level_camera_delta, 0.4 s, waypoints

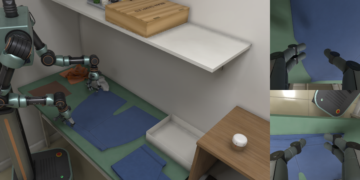R -381 1165 1243, 9 98 20, -79 -6 61, 39, tips 0 -29 145, 12 28 147, -12 28 147. L -266 1156 1611, -2 97 -23, 84 -11 -54, 40, tips 0 29 145, 12 -28 147, -12 -28 147. Base. Camera 1243, 2 58 81, 100 -4 0

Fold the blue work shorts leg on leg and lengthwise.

R501500499500500500499t500501499i500500500m500500500 L501500499500500500499t500500500i500500500m500500500 B506577475
